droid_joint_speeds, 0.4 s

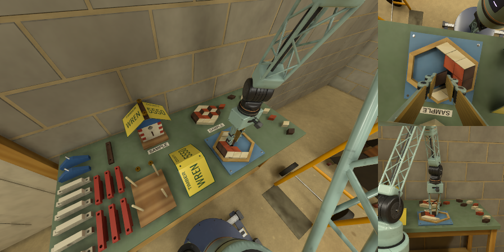R joints -26 29 131 1 19 -35, 531 249 52, 0 0 -100, -87 49 0, 33. Torso joints 47. Base. Camera 45 251 671, 54 34 -77, 53 -85 0

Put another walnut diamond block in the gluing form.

[0.00, 0.00, 0.00, 0.00, 0.00, 0.00, 0.73, 0.000, 0.000, 0.000, 0.000]
